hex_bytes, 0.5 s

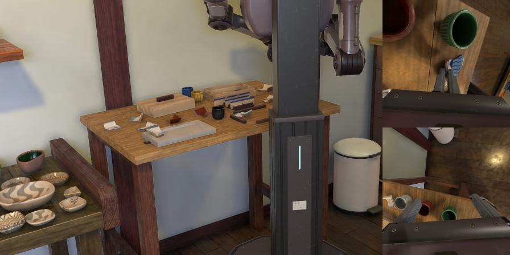R 541 522 2245, -2 97 25, 68 20 -71, 110. L 393 627 2161, 28 87 -41, 49 -50 -72, 5. Base. Camera 653, -2 32 95, 100 6 0

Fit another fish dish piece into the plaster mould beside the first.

8008008008008008000007E5800800800800800FFE800800800
